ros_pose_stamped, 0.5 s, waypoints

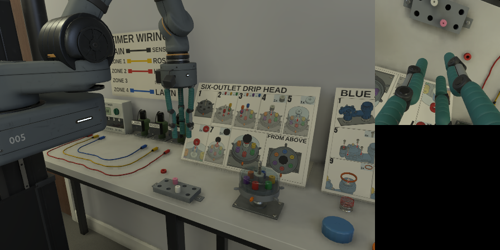R 216 381 156, 1 -1 -100, -49 -87 0, 31. Base. Camera 614 -211 388, -52 81 -28, 85 53 -4
pose: {position: {x: 0.2160, y: 0.3809, z: 0.1563}, orientation: {x: 0.967, y: -0.256, z: 0.006, w: 0.001}}
gripper: {position: 0.0309}
base: {forward: 0.0000, left: 0.0000, turn_left: 0.000}

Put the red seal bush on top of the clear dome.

pose: {position: {x: 0.1309, y: 0.3904, z: 0.1279}, orientation: {x: 0.967, y: -0.256, z: 0.002, w: 0.004}}
